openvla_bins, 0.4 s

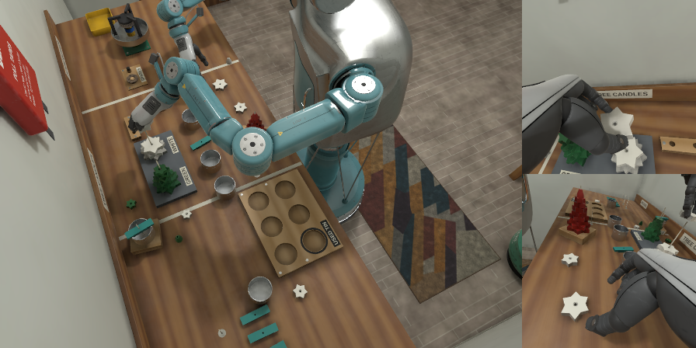R -199 -359 1279, 45 45 77, -3 87 -49, 43, tips 15 7 124, 15 86 125, 6 44 74. L -341 -148 1047, -37 22 90, 56 -72 40, 25, tips 15 -18 124, 15 -73 125, 7 -44 63. Base. Camera 1017, 0 -49 -87

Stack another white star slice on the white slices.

128 128 128 128 128 128 113 128 128 128 128 128 128 128 128 128 127 132 139 128 128 128 27 128 128 128 128 128 128 128 128 128 128 128 128
